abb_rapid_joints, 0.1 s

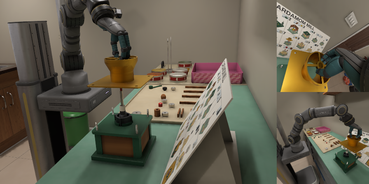R joints 51 32 5 55 3 55 -9, 469 -415 1104, 3 -2 -100, 77 -64 3, 20, tips 11 24 104, 19 57 105, 5 55 105. Torso joints 509. Base. Camera 707 -1046 1203, -28 92 -29, 96 27 -6
MoveAbsJ [51.2,31.5,5.3,55.0,2.9,55.2,-8.7], vmax, fine, tool0;
g_MoveTo 19.7;
Set_thumb [11.3,24.1,104.2];
Set_index [19.2,57.4,104.9];
Set_middle [5.2,55.3,105.3];
Set_torso [509.1];
Set_base [0.0,0.0,0.0];

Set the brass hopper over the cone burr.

MoveAbsJ [52.2,32.9,5.4,53.8,3.4,54.9,-9.9], vmax, fine, tool0;
g_MoveTo 4.9;
Set_thumb [13.7,47.9,95.3];
Set_index [18.3,46.8,102.3];
Set_middle [4.4,41.6,99.7];
